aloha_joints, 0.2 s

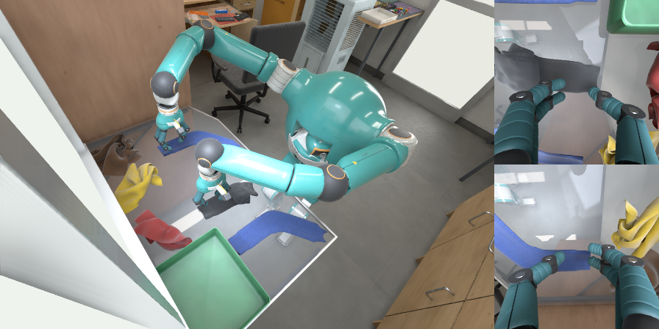R joints 131 82 -100 94 109 -85 41, 537 -319 934, 0 -1 -100, 100 -7 0, 34, tips 0 -26 145, 12 25 147, -12 25 146. L joints 123 22 -76 55 -82 94 54, 568 -69 901, -5 0 -100, 99 -12 -4, 34, tips 0 26 145, 12 -25 147, -12 -25 147. Torso joints 378. Base. Camera 814 228 1574, -50 -38 -78, -71 69 12
[2.155, 0.376, -1.328, 0.958, -1.429, 1.640, 0.935, 0.27, 0.000, 0.026, 0.145, 0.012, -0.025, 0.147, -0.012, -0.025, 0.147, 2.282, 1.438, -1.737, 1.647, 1.895, -1.477, 0.708, 0.27, 0.000, -0.026, 0.145, 0.012, 0.025, 0.147, -0.012, 0.025, 0.146, 0.378, 0.000, 0.000, 0.000]

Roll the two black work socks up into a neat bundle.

[2.154, 0.380, -1.329, 0.969, -1.433, 1.635, 0.943, 0.27, 0.000, 0.026, 0.145, 0.012, -0.025, 0.147, -0.012, -0.025, 0.147, 2.282, 1.438, -1.737, 1.647, 1.895, -1.476, 0.707, 0.27, 0.000, -0.026, 0.145, 0.012, 0.025, 0.146, -0.012, 0.024, 0.146, 0.378, 0.000, 0.000, 0.000]
